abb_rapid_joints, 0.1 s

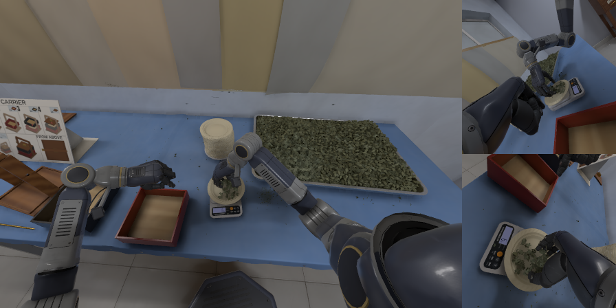R joints 28 40 -56 95 44 -93 -28, 462 -81 816, -3 -25 -97, 39 89 -24, 50, tips 15 14 124, 21 79 125, 4 79 125, -13 80 122, -28 81 109. L joints 56 38 -56 92 96 -86 -73, 452 119 899, 15 -49 -86, 1 87 -50, 0, tips 21 -44 80, 17 -47 124, 6 -43 75, -10 -40 66, -22 -38 60. Torso joints 521. Base. Head -12 47. Camera 111 -16 1382, 67 -14 -73, -21 -98 0
T_ROB_R: MoveAbsJ [27.7,40.1,-56.3,95.0,44.1,-92.8,-27.9], vmax, fine, tool0;
T_ROB_R: g_MoveTo 49.8;
T_ROB_R: Set_thumb [15.1,14.3,124.1];
T_ROB_R: Set_index [21.1,79.2,125.5];
T_ROB_R: Set_middle [3.9,79.1,125.3];
T_ROB_R: Set_ring [-12.6,80.0,121.7];
T_ROB_R: Set_little [-27.6,81.3,109.3];
T_ROB_L: MoveAbsJ [55.8,37.7,-55.7,91.9,96.5,-86.0,-73.1], vmax, fine, tool0;
T_ROB_L: g_MoveTo 0.0;
T_ROB_L: Set_thumb [21.3,-44.1,80.2];
T_ROB_L: Set_index [17.4,-46.7,124.2];
T_ROB_L: Set_middle [5.9,-43.4,74.6];
T_ROB_L: Set_ring [-9.9,-40.4,66.3];
T_ROB_L: Set_little [-22.2,-38.5,60.1];
Set_torso [520.9];
Set_base [0.0,0.0,0.0];
Set_head [-12.0,46.9];

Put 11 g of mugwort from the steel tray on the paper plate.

T_ROB_R: MoveAbsJ [27.1,41.5,-55.4,95.7,45.1,-94.4,-26.9], vmax, fine, tool0;
T_ROB_R: Set_thumb [15.2,14.0,124.1];
T_ROB_R: Set_index [21.1,79.4,125.4];
T_ROB_R: Set_middle [4.0,79.1,125.2];
T_ROB_R: Set_ring [-12.6,80.2,121.7];
T_ROB_R: Set_little [-27.6,81.1,109.3];
T_ROB_L: Set_thumb [21.7,-44.1,80.5];
T_ROB_L: Set_index [17.1,-47.4,124.7];
T_ROB_L: Set_middle [5.9,-43.4,74.5];
T_ROB_L: Set_ring [-9.9,-40.1,66.4];
T_ROB_L: Set_little [-22.1,-38.5,60.0];
Set_base [0.0,0.1,0.0];
